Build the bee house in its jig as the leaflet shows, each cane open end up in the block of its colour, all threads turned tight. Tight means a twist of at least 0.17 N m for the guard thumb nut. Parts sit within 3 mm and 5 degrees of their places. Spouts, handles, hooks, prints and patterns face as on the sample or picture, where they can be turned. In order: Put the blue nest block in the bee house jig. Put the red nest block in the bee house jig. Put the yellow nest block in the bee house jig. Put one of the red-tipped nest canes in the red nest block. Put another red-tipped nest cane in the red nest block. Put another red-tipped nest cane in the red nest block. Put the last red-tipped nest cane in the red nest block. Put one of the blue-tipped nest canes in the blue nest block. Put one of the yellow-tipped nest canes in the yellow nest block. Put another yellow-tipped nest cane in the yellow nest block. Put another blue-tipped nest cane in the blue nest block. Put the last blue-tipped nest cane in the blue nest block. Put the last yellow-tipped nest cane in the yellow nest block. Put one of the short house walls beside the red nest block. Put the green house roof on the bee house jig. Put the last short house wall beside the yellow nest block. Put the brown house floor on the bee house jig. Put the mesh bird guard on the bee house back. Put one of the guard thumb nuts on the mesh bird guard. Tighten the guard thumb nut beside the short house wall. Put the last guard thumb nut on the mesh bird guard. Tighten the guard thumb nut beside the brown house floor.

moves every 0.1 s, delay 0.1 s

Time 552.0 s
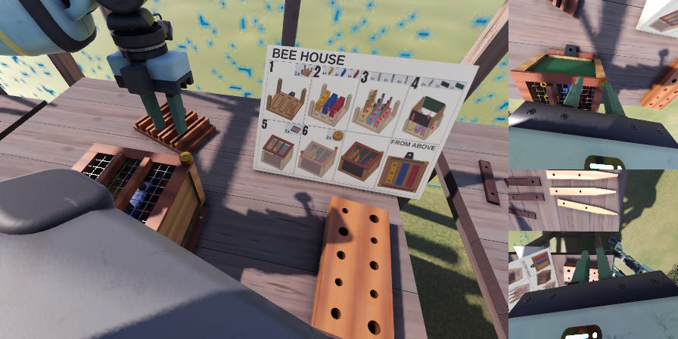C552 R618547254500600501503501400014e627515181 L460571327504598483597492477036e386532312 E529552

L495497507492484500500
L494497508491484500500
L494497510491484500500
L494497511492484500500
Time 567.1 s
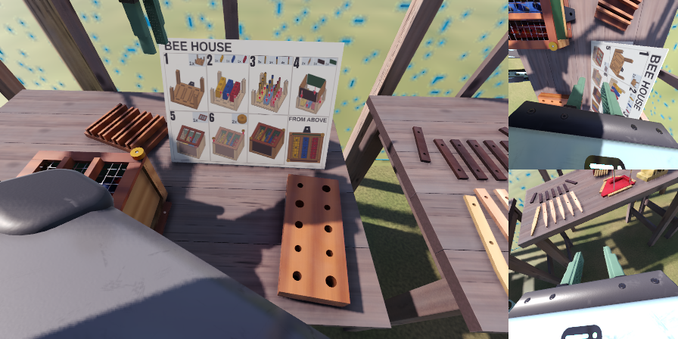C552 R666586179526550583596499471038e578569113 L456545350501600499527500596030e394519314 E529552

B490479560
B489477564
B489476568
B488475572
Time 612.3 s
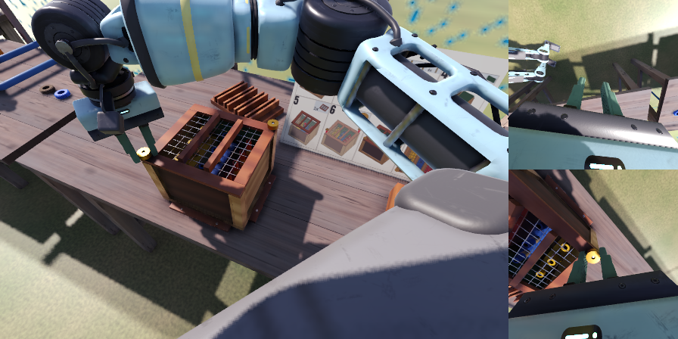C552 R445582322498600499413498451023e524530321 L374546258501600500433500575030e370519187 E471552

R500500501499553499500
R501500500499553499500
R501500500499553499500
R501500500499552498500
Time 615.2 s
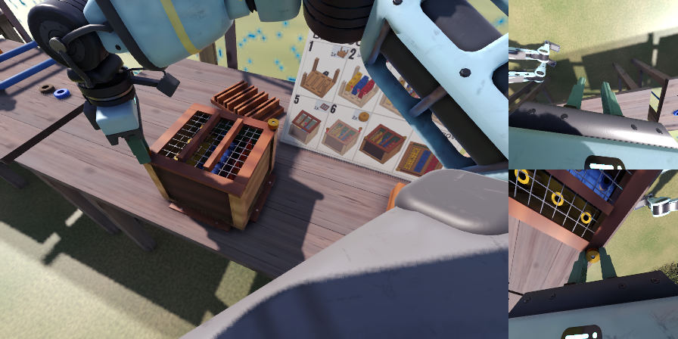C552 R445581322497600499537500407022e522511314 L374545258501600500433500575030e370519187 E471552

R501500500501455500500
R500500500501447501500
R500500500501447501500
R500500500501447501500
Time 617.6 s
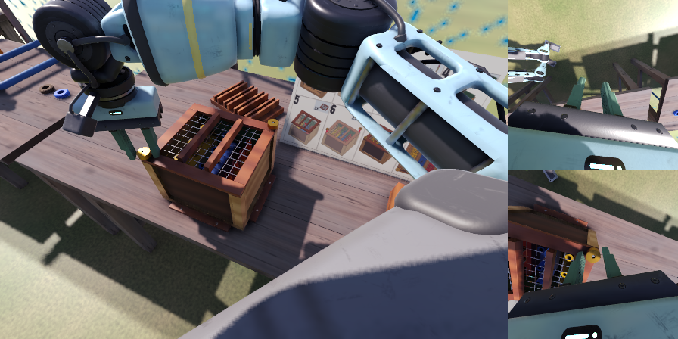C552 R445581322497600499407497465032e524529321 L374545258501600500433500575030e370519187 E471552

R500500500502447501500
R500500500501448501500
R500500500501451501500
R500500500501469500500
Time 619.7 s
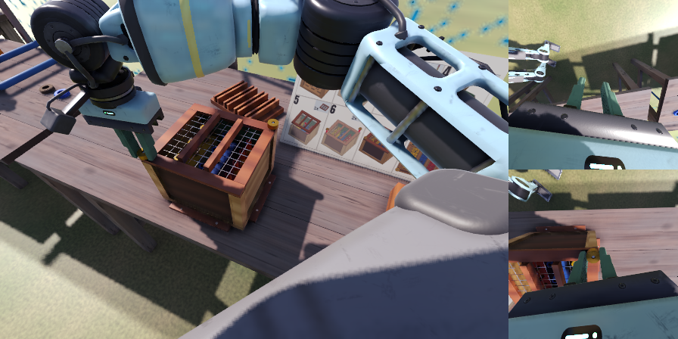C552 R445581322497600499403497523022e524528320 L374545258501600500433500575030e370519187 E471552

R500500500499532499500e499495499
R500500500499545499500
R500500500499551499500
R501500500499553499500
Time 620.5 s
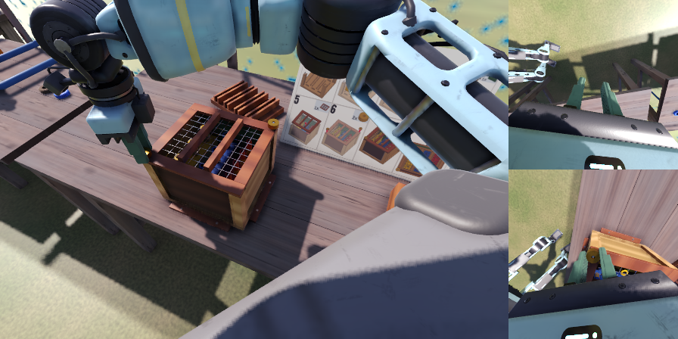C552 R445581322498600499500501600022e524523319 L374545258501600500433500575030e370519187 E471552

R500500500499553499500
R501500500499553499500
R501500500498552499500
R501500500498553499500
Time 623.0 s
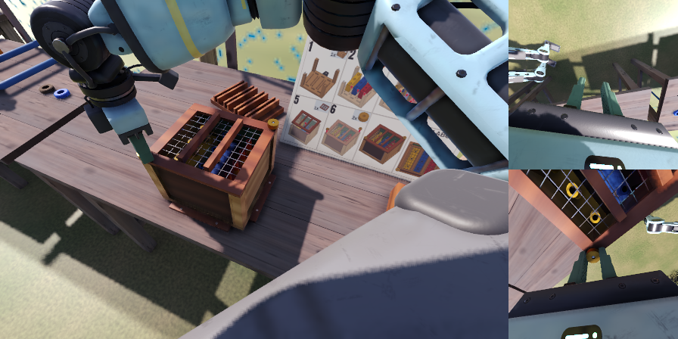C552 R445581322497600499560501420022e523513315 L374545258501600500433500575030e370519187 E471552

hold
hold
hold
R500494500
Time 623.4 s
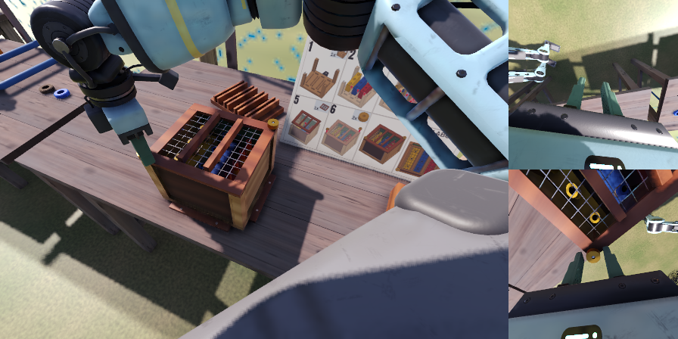C552 R445581322497600499560501420036e523513315 L374545258501600500433500575030e370519187 E471552

R500483500
R503474500
R508471499
R519473497
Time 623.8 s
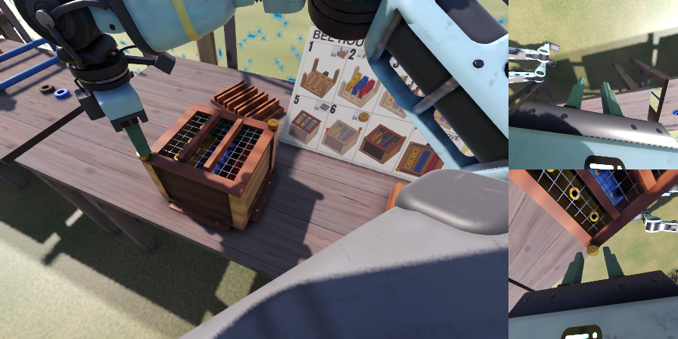C552 R446573322497600499559501420036e524510315 L374545258501600500433500575030e370519187 E471552

R533476494
R543479493
R547479493e547480504
R548479493e547481501
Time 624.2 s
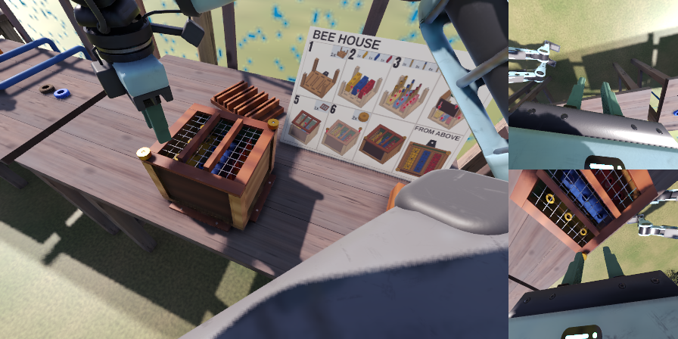C552 R464562319497600499559502420036e542500317 L374545258501600500433500575030e370519187 E471552

R547480493
R547480492
R548479492e548501502
R548479493e548512505
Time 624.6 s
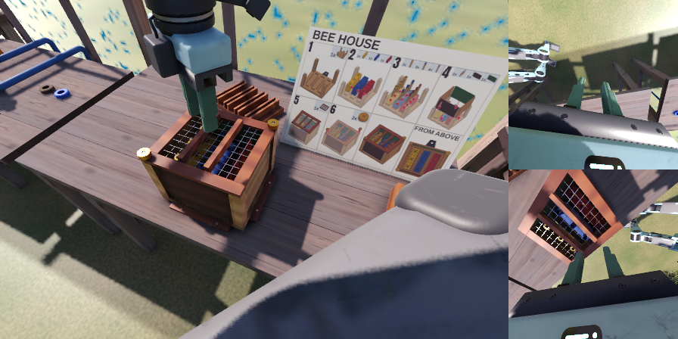C552 R484553315496600499559502420036e564496317 L374545258501600500433500575030e370519187 E471552

R547480494e545514503
R542483494e539510499
R533486495e529510499
R521491497e518510501
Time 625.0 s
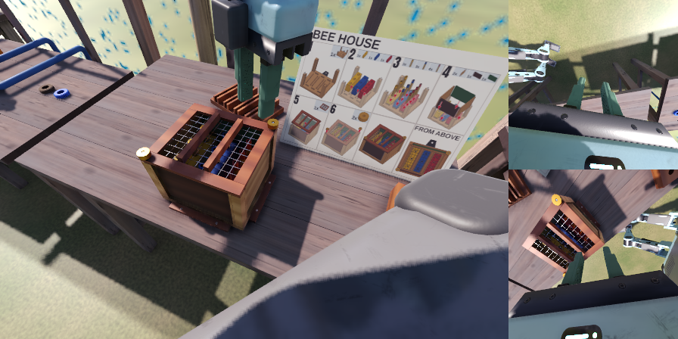C552 R502545312496600499559501420036e580501317 L374545258501600501433500575030e370519187 E471552

R509496499
hold
hold
hold
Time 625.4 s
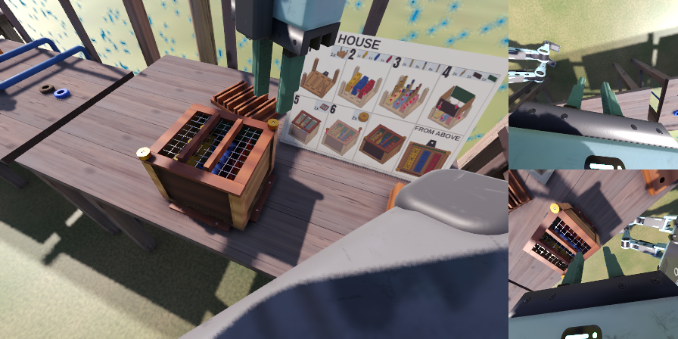C552 R505544312497600499559501420036e582503317 L374545258501600500433500575030e370519187 E471552

hold
hold
hold
hold
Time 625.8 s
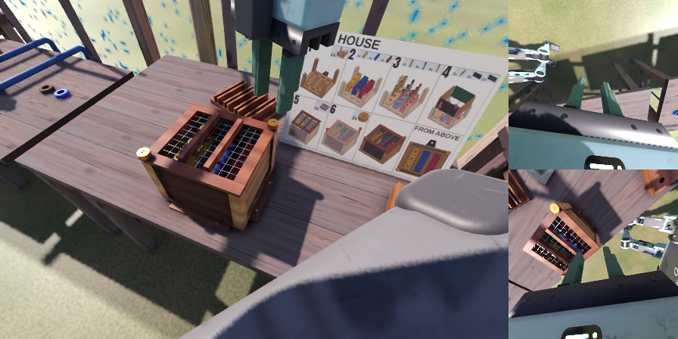C552 R505544312497600499559501420036e582503317 L374545258501600500433500575030e370519187 E471552

hold
hold
hold
hold
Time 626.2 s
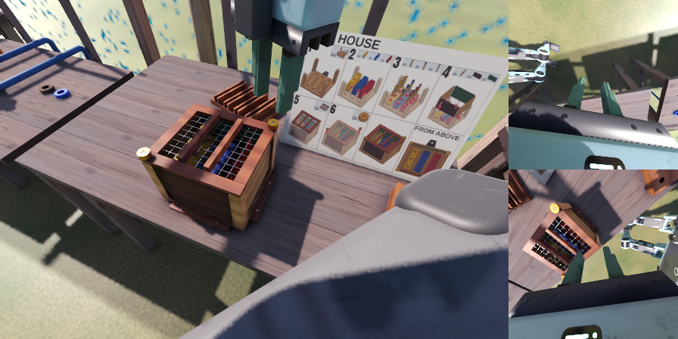C552 R505544312497600499559501420036e582503317 L374545258501600500433500575030e370519187 E471552

done
